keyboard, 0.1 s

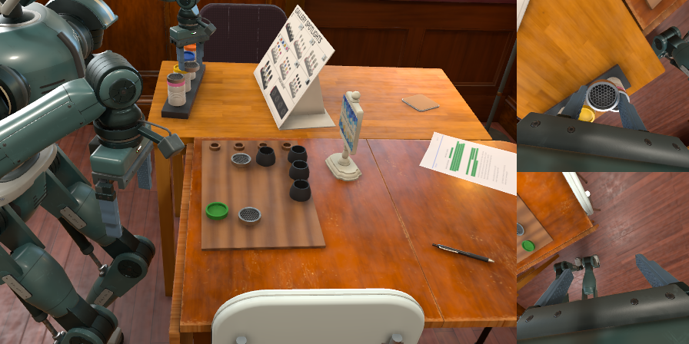R -172 518 628, 1 100 0, -20 0 -98, 110. L -175 673 1506, 0 100 0, -78 1 -62, 54. Base. Camera 838, 3 58 81, 100 -5 0

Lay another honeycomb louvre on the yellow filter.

L> a7 f1 w19 q1 x6
